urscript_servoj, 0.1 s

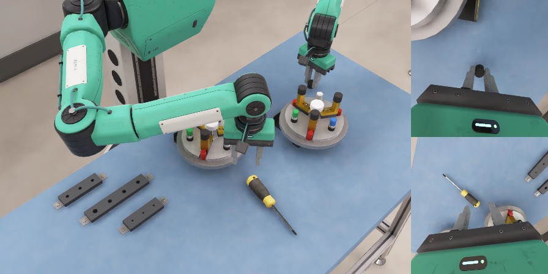R joints 88 36 -77 91 -92 102 -80, 634 -181 198, 0 0 -100, -71 -71 0, 44. L joints 100 64 -117 125 -97 72 -29, 455 300 38, 1 -1 -100, -100 0 -1, 21. Torso joints 626. Base. Camera 1135 -741 1116, -50 43 -75, 66 75 0
servoj([1.5400, 0.6218, -1.3387, 1.5944, -1.5994, 1.7844, -1.3916]) # right
rq_move(153) # right
servoj([1.7446, 1.1090, -2.0403, 2.1793, -1.6949, 1.2595, -0.4978]) # left
rq_move(207) # left
set_torso([0.626])
set_base([0.000, 0.000, 0.0000])

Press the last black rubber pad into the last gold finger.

servoj([1.5423, 0.6215, -1.3376, 1.5927, -1.5974, 1.7866, -1.3926]) # right
servoj([1.7947, 1.0359, -1.9990, 2.2232, -1.6284, 1.3077, -0.4007]) # left
rq_move(255) # left
set_torso([0.624])
set_base([0.000, 0.000, -0.0004])
